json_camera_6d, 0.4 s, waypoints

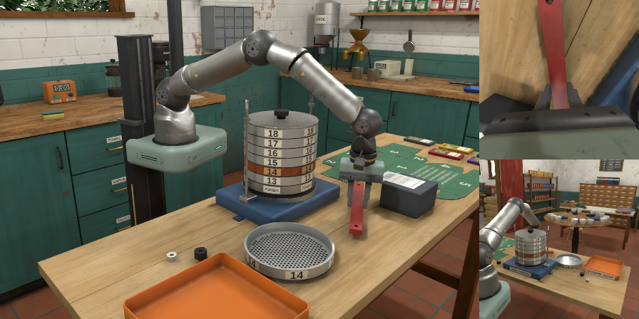R 324 119 1086, 0 94 34, -95 -10 28, 29. Base. Camera 512, 0 -94 -34
{"arm": {"position": [0.324, 0.119, 1.086], "rotation": [-0.298, 0.325, -0.898, -0.955, -0.103, 0.279], "gripper": 0.029}, "base": [0.000, 0.000, 0.000]}

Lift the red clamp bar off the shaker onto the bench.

{"arm": {"position": [0.324, 0.136, 1.093], "rotation": [-0.298, 0.324, -0.898, -0.955, -0.102, 0.280], "gripper": 0.019}, "base": [0.000, 0.000, 0.000]}
